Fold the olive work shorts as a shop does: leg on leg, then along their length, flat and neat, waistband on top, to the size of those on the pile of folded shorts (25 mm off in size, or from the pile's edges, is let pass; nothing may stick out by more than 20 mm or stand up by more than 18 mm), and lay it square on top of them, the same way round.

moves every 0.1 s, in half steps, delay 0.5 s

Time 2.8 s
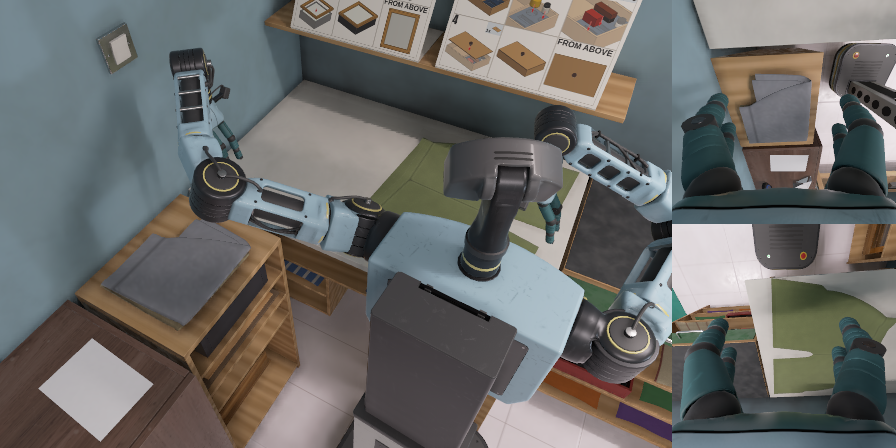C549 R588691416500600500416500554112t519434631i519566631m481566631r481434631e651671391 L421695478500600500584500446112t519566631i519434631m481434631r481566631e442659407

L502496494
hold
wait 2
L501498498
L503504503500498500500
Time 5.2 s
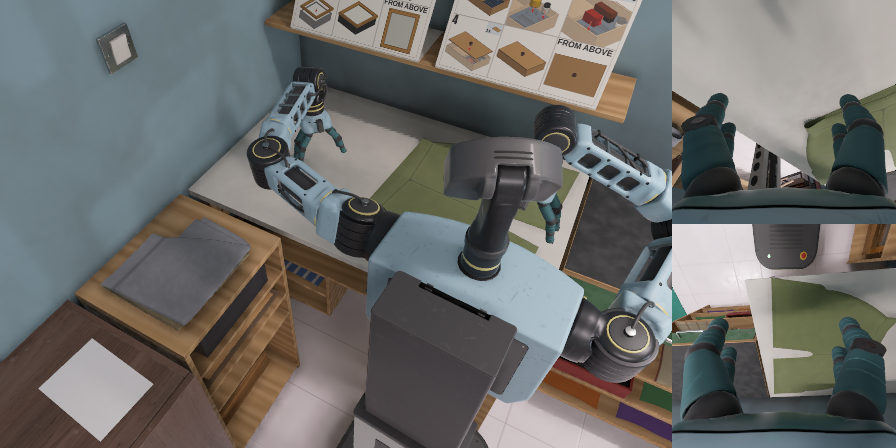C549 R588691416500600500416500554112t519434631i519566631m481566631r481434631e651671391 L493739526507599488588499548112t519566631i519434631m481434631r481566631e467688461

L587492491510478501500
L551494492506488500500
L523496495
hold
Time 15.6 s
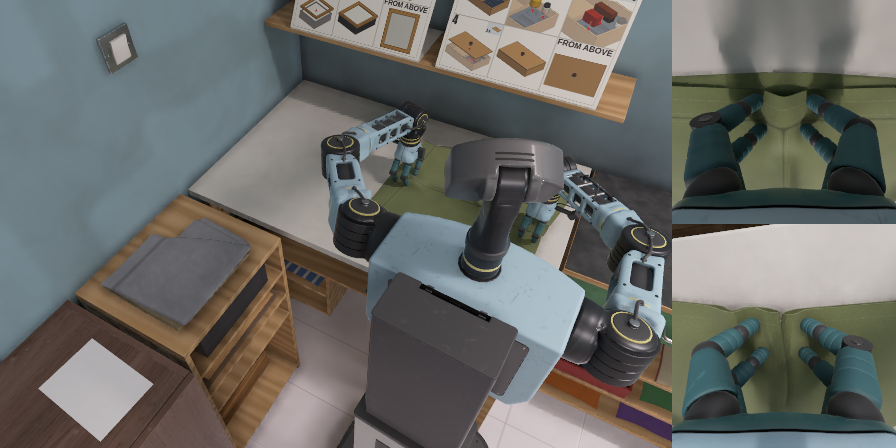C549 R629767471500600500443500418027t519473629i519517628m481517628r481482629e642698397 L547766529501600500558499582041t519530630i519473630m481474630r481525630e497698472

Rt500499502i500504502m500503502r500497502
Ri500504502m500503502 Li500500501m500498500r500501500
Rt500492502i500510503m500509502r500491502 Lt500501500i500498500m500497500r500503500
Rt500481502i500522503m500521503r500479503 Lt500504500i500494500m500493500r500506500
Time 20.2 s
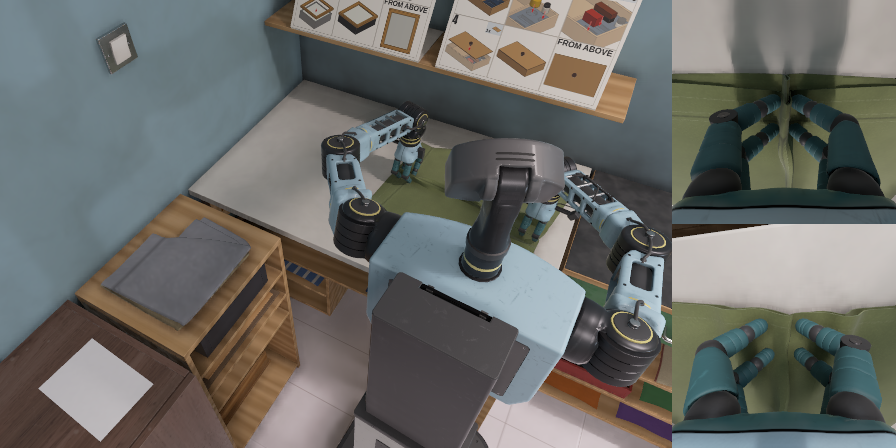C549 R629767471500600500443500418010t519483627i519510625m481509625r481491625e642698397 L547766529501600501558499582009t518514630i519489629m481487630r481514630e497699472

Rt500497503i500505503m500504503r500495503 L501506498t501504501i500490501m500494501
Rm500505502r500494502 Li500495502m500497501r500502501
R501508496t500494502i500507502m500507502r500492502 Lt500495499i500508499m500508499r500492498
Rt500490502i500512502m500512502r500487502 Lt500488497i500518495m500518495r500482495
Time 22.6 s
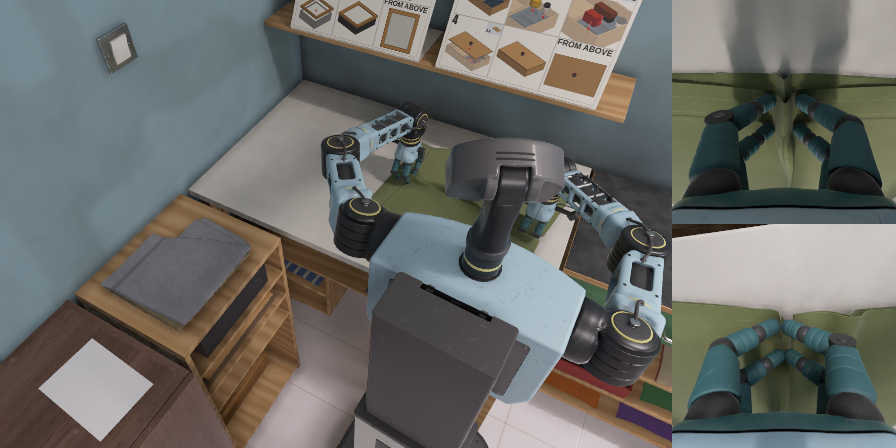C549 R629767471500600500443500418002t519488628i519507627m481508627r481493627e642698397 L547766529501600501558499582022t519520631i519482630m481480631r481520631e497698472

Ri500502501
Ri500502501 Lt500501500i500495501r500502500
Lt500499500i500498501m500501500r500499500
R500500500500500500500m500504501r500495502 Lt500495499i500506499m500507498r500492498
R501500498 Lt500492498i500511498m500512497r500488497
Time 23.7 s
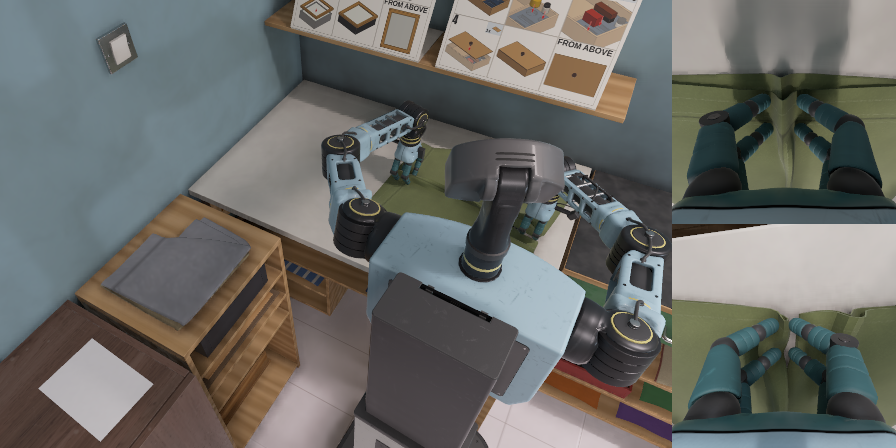C549 R628766471500600500443500418010t519487630i519513630m481513630r481488629e642698397 L547766529501600500558499582019t518517630i519483630m481484630r481516629e497699472

R496488499t500496500i500505500m500505500r500495500 Lt500501501r500502501
R497494497t500485500i500516500m500516500r500484500 Lm500498501r500502501
R497498497t500477500i500524500m500524500r500476500
Rt500468500i500533500m500534500r500467500 Li500497502m500498501
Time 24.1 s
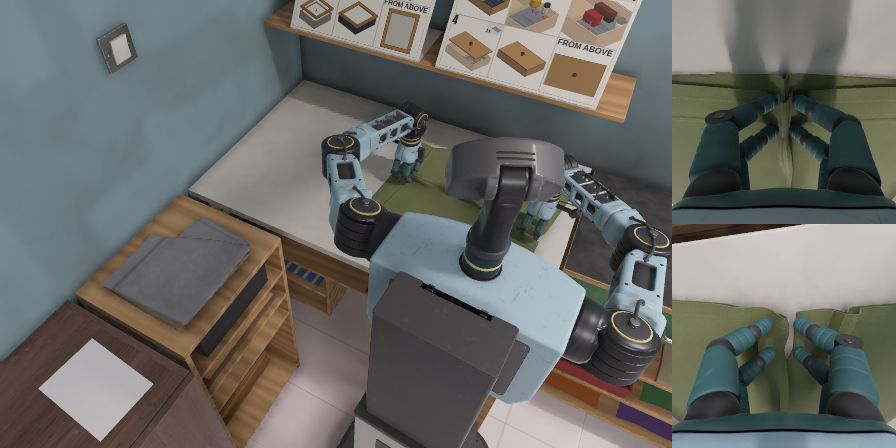C549 R629763471500600500442500418033t519475631i519524631m481524631r481476631e643696397 L547766529501600500558499582014t518516630i519486629m481486629r481514629e497698472

Rm500526499
Rr500485499
hold
Rt500499499
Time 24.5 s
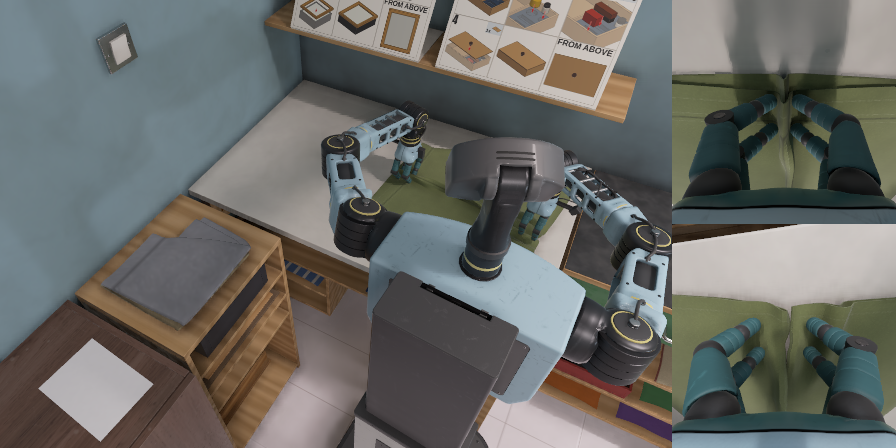C549 R628762471499600500442499418067t519458632i519541632m481540632r481460632e644696397 L547766529501600501558499582014t518516630i519485629m481485630r481516630e497698472

R498500499t500504500i500496500m500496500r500504500
R498502499
R496506499503498499500t500510500i500490500m500490500r500510500
R496510499t500503500i500496501m500495501r500505501
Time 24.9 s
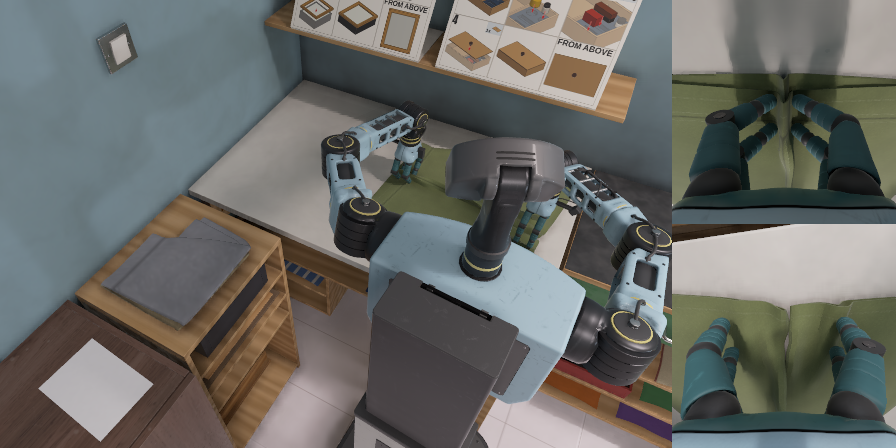C549 R628762471499600500442499418112t519435632i519565632m481565631r481435631e644696397 L547766529501600501558499582015t518516630i519485630m481485630r481516630e497698472

R497512497t500510502i500484503m500483503r500517503
R498514499t500503499i500497499m500497499r500503499
R498514499t500502499i500500498
R498510499t500498499i500504498m500505498r500495498
Rt500508501i500488501m500487501r500512501
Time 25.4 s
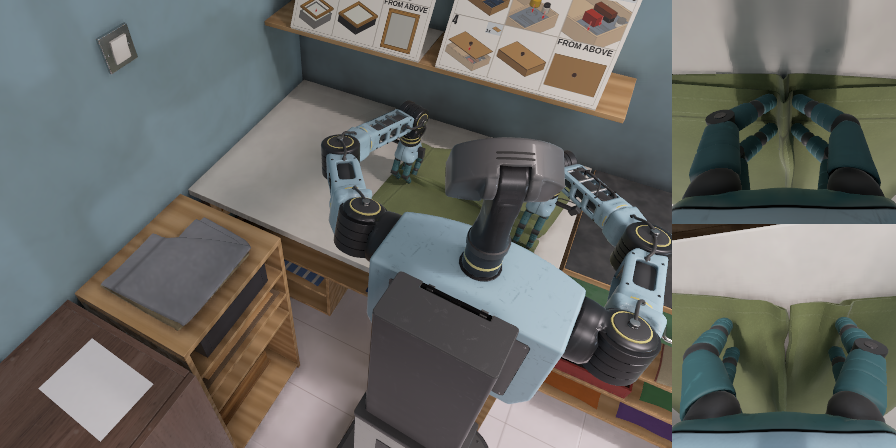C549 R627762471500600500443500418100t519442632i519558632m481559632r481441632e644696397 L547766529501600500558499582015t518516630i519485630m481485630r481516630e497698472

Rt500500499i500500499m500500499r500500499
Rt500501500i500498500m500498500r500503500
R501500498t500503500i500496500m500496500r500504500
Rt500504500i500496500m500496500r500504500
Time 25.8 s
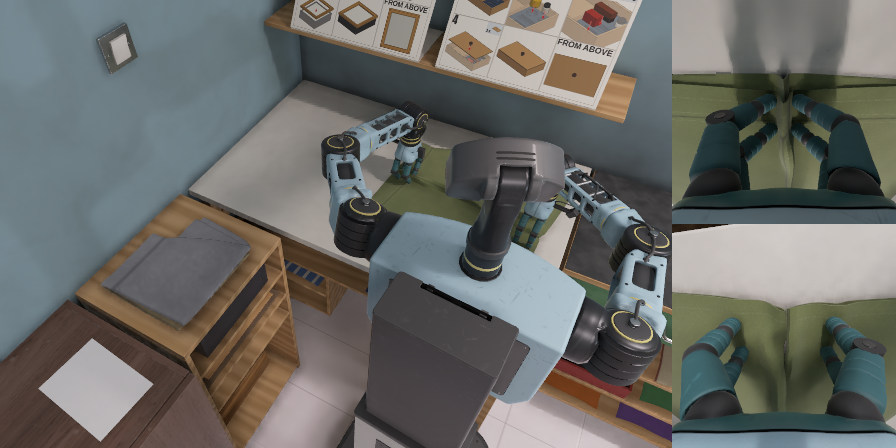C549 R627765471500600500443500418092t519446631i519554632m481553632r481447632e643698397 L547766529501600500558499582015t518516630i519485630m481485630r481516630e497698472

Rt500502500i500498500m500498500r500502500
Rt500501500m500499500r500501500
R500500500
hold
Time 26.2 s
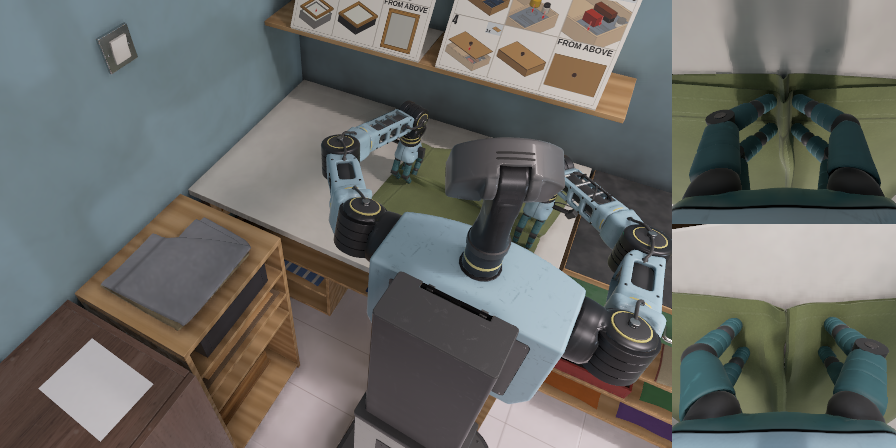C549 R627765471500600501443500418086t519448631i519551632m481550632r481450632e643698397 L547766529501600500558499582015t518516630i519485630m481485630r481516630e497698472

Rm500501500r500499500
hold
Ri500501499
Rt500499499
R501500498
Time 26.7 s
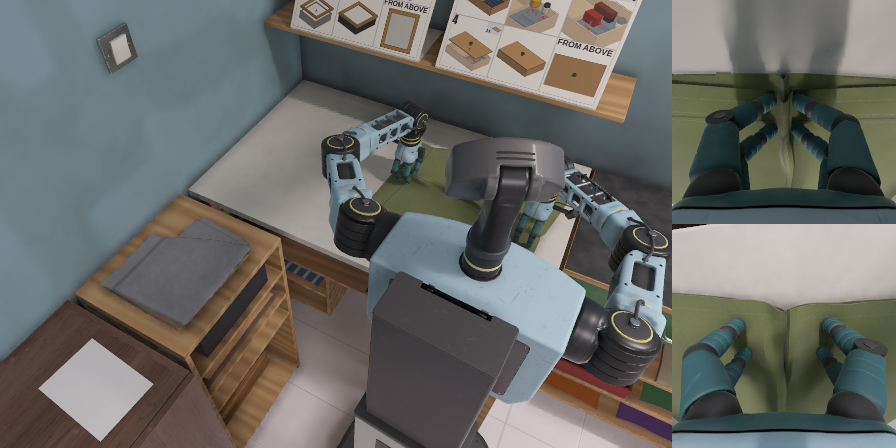C549 R627765471500600501443501418079t519452632i519547632m481546632r481454632e643698397 L547766529501600501558499582015t518516630i519485630m481485630r481516630e497698472

R501502498
R501504498t500501500m500500499r500500499
R499506497
R499506497i500499500
R499506497t500501500m500499500r500501500
R501506498i500499500
R501508498t500501500
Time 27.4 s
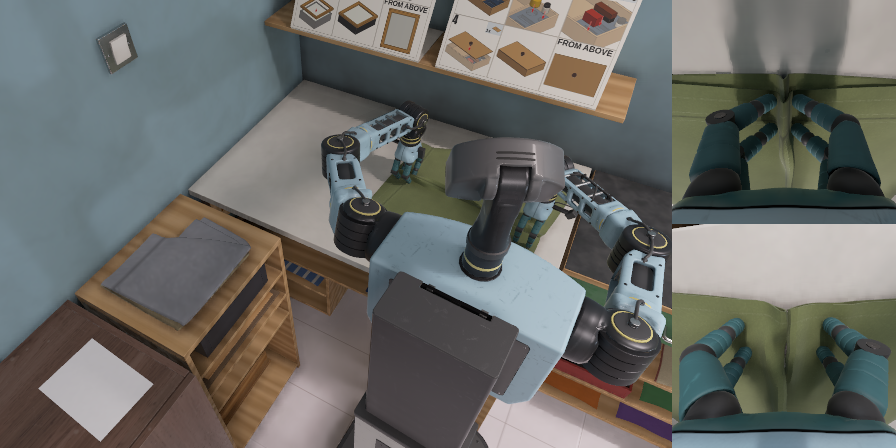C549 R627766472500600501443501418081t519451631i519548631m481547632r481453632e643698397 L547766529501600501558499582015t518516630i519485630m481485630r481516630e497698472

hold
R501506498t500499500i500501500m500501500r500499500
R501504498t500497500i500502500m500504500r500497500
Rt500497500i500503500r500496500
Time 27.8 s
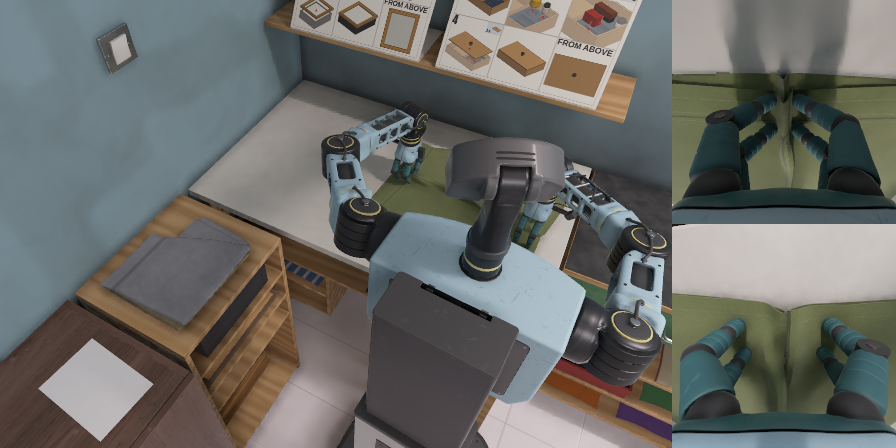C549 R627766471500600501443500418079t519452631i519548631m481547631r481453631e642698397 L547766529501600501558499582015t518516630i519485630m481485630r481516630e497698472

Rt500497500m500505500r500496500
Ri500503500r500496500
Rt500498500m500504500
Ri500503500r500497500
Rt500504501i500495501m500496501r500504501
Rt500509501i500487501m500487501r500512501
Rt500514500i500478500m500479500r500521500
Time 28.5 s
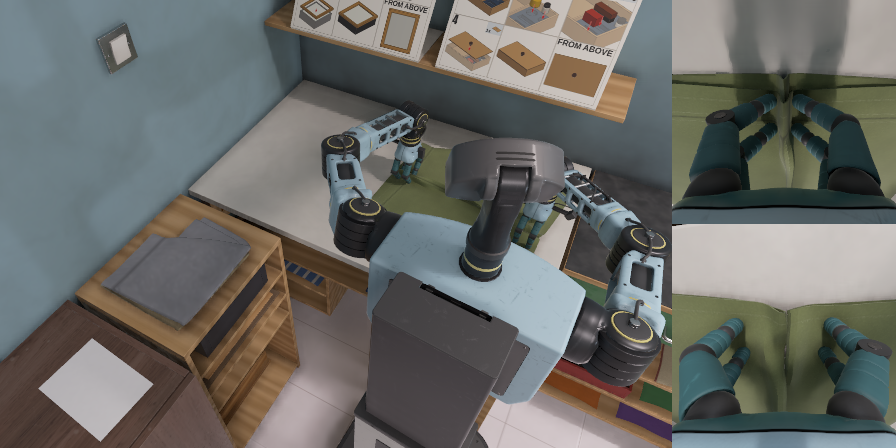C549 R627766472500600501443500418086t519449631i519551631m481551631r481449631e642698397 L547766529501600501558499582015t518516630i519485630m481485630r481516630e497698472

R501506498t500515500i500476499m500476499r500523499
Rt500517498i500475496m500475496r500524496
R501506498t500514498
Rt500508499i500491498m500491498r500509498
Rt500497500i500506501m500506501r500495501
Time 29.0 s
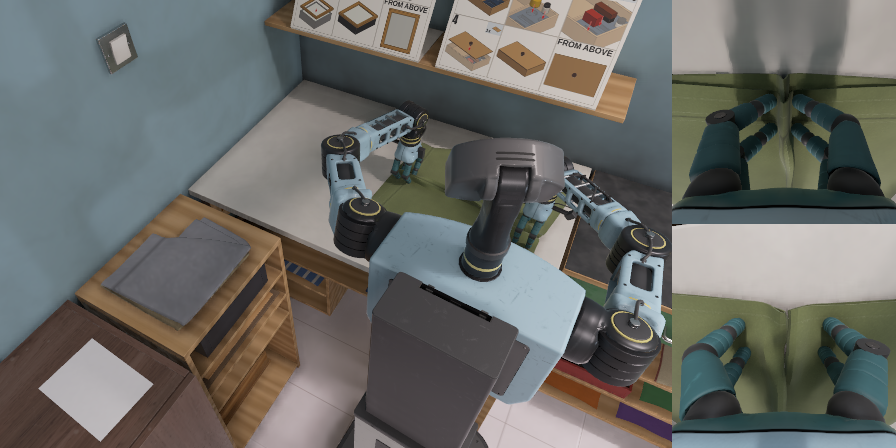C549 R627766472500600501443500418070t519456632i519542632m481543632r481458632e642698397 L547766529501600501558499582015t518516630i519485630m481485630r481516630e497698472

Rt500488501i500518502m500518502r500483502
Rt500486501i500521502m500520502r500480502
Rt500487501i500520501m500519501r500481501
Rt500491501i500516501m500515501r500485500
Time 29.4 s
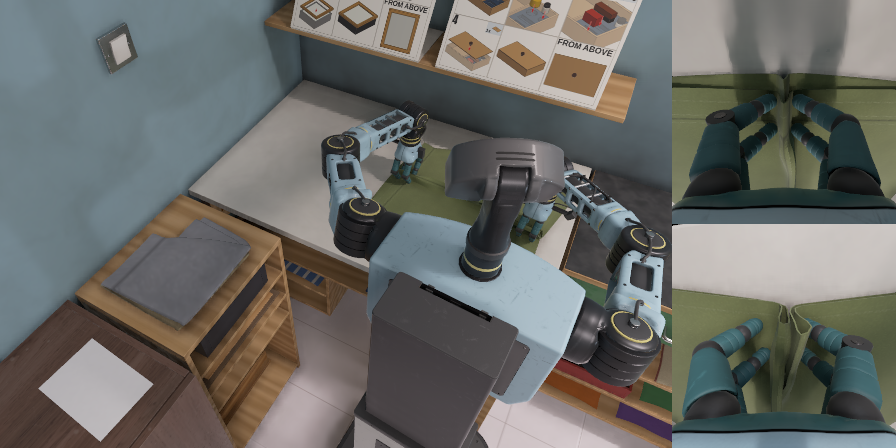C549 R627766472500600501443501418031t519473630i519520628m481521629r481479629e642698397 L547766529501600501558499582015t518516630i519485630m481485630r481516630e497698472

Rt500495500i500512500m500512500r500489499
hold
Rt500503500i500497500m500497500r500504500
Rt500505500
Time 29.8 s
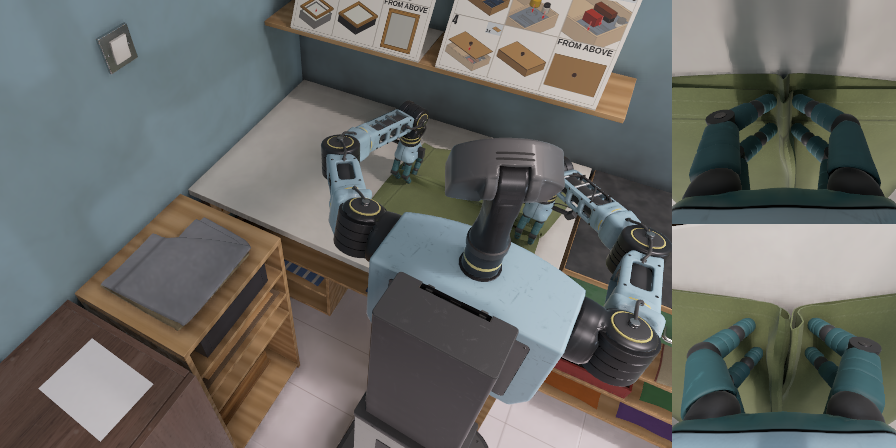C549 R627766472500600501443501418062t519459631i519538631m481537631r481462631e642698397 L547766529501600501558499582015t518516630i519485630m481485630r481516630e497698472

Ri500494500r500506500
Rt500504500i500494500m500494500r500505500
R501506498t500505500i500494500r500506500
Rt500505500i500494500m500494500
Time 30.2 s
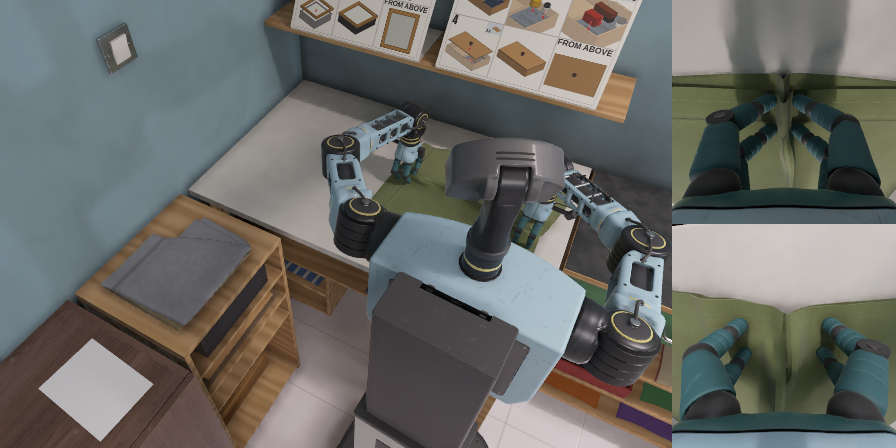C549 R627766472500600501443500418076t519455631i519547631m481546631r481453630e642698397 L547766529501600501558499582015t518516630i519485630m481485630r481516630e497698472

Rt500505500i500494500m500494500r500505500
Rt500505500i500494500r500505500
Rt500505500i500494500m500495500r500505500
Rm500495500
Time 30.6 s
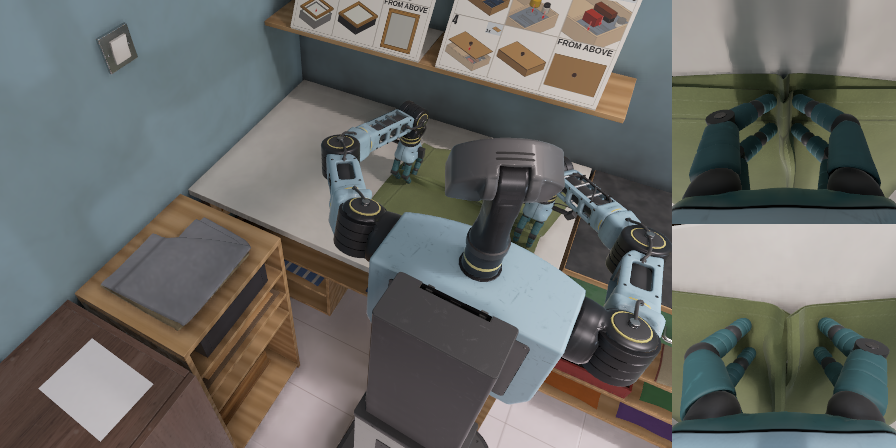C549 R627766472500600501443500418066t519460631i519542631m481542631r481460631e642698397 L547766529501600501558499582015t518516630i519485630m481485630r481516630e497698472

Rt500505500i500493500m500492500r500507500
Rt500513498i500480497m500480497r500520497
Rt500519495i500471493m500471493r500528492
Rt500514497i500479496m500479496r500520495
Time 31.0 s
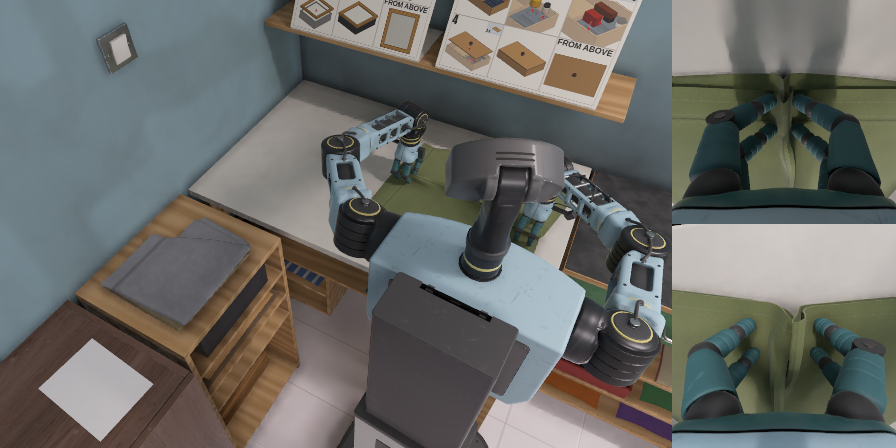C549 R627766472500600501443501418056t519465631i519537630m481538631r481465631e642698397 L547766529501600501558499582015t518516630i519485630m481485630r481516630e497698472

Rt500508499i500491498m500490498r500509498
Rt500503502i500500502m500500502r500500502
Rt500501502i500504503m500503503r500497503
Rt500500502m500504503r500497503
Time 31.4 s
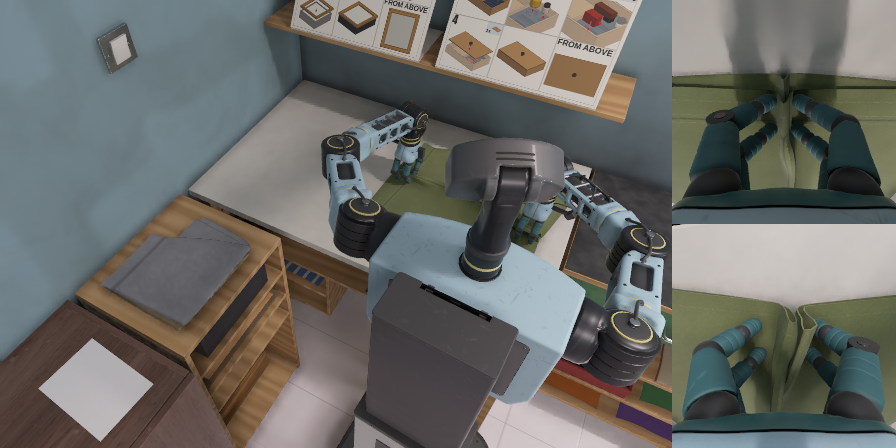C549 R627767472500600501443501418028t519477629i519521628m481522629r481480629e642698397 L547766529501600501558499582015t518516630i519485630m481485630r481516630e497698472

Ri500503502r500497502
Rt500503500i500498500m500498500r500503500 Lt500498499i500502499m500503499r500497499
Rt500506498i500493498m500493498r500507498 Lt500494498i500508497m500509497r500490497
Rt500505499i500494499m500494499 L499502496t500489496i500515494m500516494r500484494
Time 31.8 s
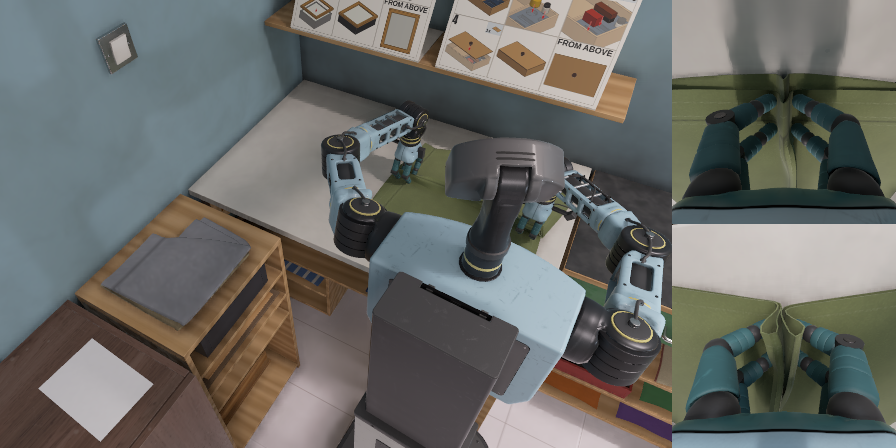C549 R627767472500600501443501418014t519484629i519513628m481514628r481488628e642698397 L547766529501600501558499582015t518516630i519485630m481485630r481516630e497698472

Rt500503500i500497500m500497500r500503500 Lt500489496i500516493m500516493r500484493
Rt500500501i500501501m500501501r500500501 L501500498t500493498i500511496m500511495r500489495
Ri500502501m500502501r500499501 L501502498t500495499i500507498m500508497r500492497
Ri500502501r500498501 Lt500497500i500505499m500505499r500495499
Rt500499501i500503501m500503501 Lt500498500i500503499m500504499r500497499
